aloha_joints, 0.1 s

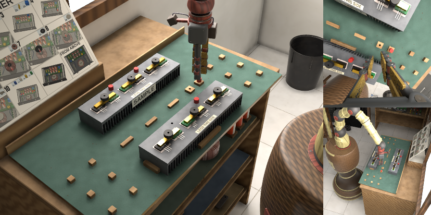R joints 67 10 35 98 0 38 144, 226 -465 109, -1 1 -100, -51 -86 -1, 22. Torso joints 210. Base. Camera 616 502 890, -20 -72 -67, -96 28 -2
[1.170, 0.166, 0.611, 1.717, -0.008, 0.661, 2.509, 0.17, 0.210, 0.000, 0.000, 0.000]

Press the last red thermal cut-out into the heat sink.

[1.224, 0.247, 0.610, 1.643, -0.015, 0.644, 2.408, 0.17, 0.210, 0.000, 0.000, 0.000]
